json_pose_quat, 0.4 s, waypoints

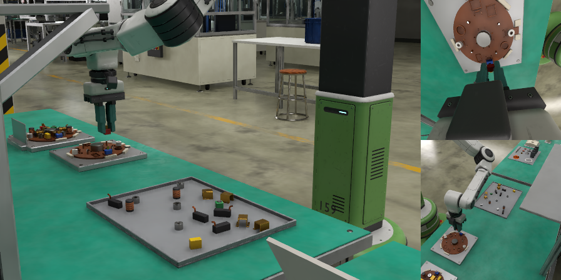R 625 -255 92, 0 0 -100, -100 4 0, 17. Base. Camera 1264 1003 411, -60 -76 -25, -78 62 -1
{"arm": {"position": [0.625, -0.255, 0.092], "rotation": [0.002, 0.691, -0.723, -0.001], "gripper": 0.017}, "base": [0.000, 0.000, 0.000]}

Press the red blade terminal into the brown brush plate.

{"arm": {"position": [0.628, -0.347, 0.087], "rotation": [0.001, 0.698, -0.716, 0.004], "gripper": 0.000}}
